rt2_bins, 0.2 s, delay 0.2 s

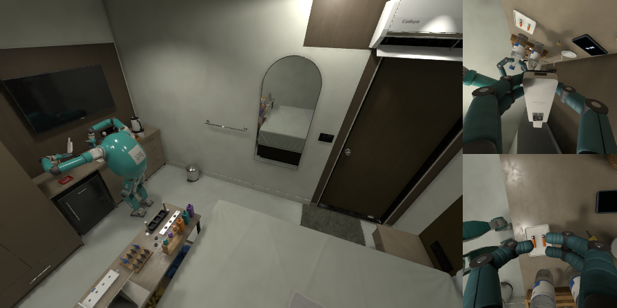R 431 -60 163, 2 30 -95, 95 -31 -7, 15, tips 0 -18 129, 12 15 130, -12 15 130. L 536 143 210, -8 -93 -35, 95 4 -31, 44, tips 0 31 145, 12 -30 146, -12 -30 146. Base. Camera -1501 1485 1414, 12 -81 -57, -99 -16 2

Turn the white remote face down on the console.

0 116 123 110 106 128 146 224 128 128 128 128 128 128 128 128 128 131 132 119 142 121 121 197 128 128 128 128 128 128 128 128 128 128 128 128
